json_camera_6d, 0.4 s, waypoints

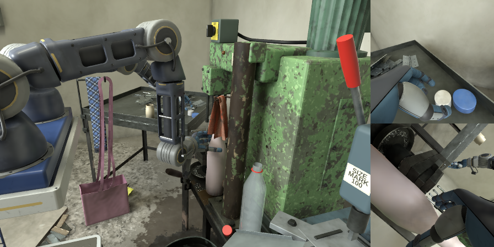R 104 75 912, 94 6 33, -29 -34 89, 81, tips 13 -10 103, 18 89 104, 3 90 105, -11 90 102. L 20 -91 1375, 56 83 -1, -47 31 -83, 30, tips 13 -10 104, 13 -68 105, 5 -37 63, -9 -34 56. Camera 1066, 1 -94 -35
{"right": {"position": [0.104, 0.075, 0.912], "rotation": [-0.168, 0.938, 0.302, -0.293, -0.340, 0.893], "gripper": 0.081, "thumb": [0.013, -0.010, 0.103], "index": [0.018, 0.089, 0.104], "middle": [0.003, 0.090, 0.105], "ring": [-0.011, 0.090, 0.102]}, "left": {"position": [0.020, -0.091, 1.375], "rotation": [0.681, -0.468, -0.563, -0.470, 0.310, -0.826], "gripper": 0.030, "thumb": [0.013, -0.010, 0.104], "index": [0.013, -0.068, 0.105], "middle": [0.005, -0.037, 0.063], "ring": [-0.009, -0.034, 0.056]}}

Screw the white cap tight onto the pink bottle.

{"right": {"position": [0.135, 0.072, 0.921], "rotation": [-0.170, 0.938, 0.302, -0.295, -0.341, 0.893], "gripper": 0.081, "thumb": [0.013, -0.010, 0.103], "index": [0.018, 0.089, 0.104], "middle": [0.003, 0.090, 0.105], "ring": [-0.011, 0.090, 0.102]}, "left": {"position": [0.028, -0.071, 1.380], "rotation": [0.680, -0.470, -0.563, -0.469, 0.312, -0.827], "gripper": 0.029, "thumb": [0.013, -0.010, 0.104], "index": [0.013, -0.068, 0.105], "middle": [0.005, -0.037, 0.063], "ring": [-0.009, -0.034, 0.056]}}
